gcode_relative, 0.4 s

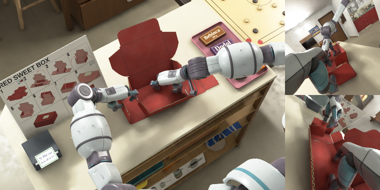R 722 21 8, 9 -3 -100, 72 70 5, 34, tips 20 20 137, 23 95 140, 8 54 93. L 739 222 58, -4 -35 -94, 11 93 -35, 20, tips 24 -30 133, 26 -86 134, 9 -55 88. Base. Camera -32 662 1627, 42 -29 -86, -55 -84 1

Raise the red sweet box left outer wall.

T1 G91 G1 X0.0 Y0.0 Z0.0 A0.0 B0.0 C0.0 S36.1
T1 M100 (thumb) 0.6 1.0 -0.2
T1 M100 (index) 0.0 1.0 0.4
T2 G91 G1 X3.3 Y21.9 Z-8.3 A4.4 B-0.4 C0.0 S16.5
T2 M100 (thumb) -0.4 -2.6 -0.4
T2 M100 (index) 0.1 2.6 -0.2
T2 M100 (middle) 0.0 0.0 2.2
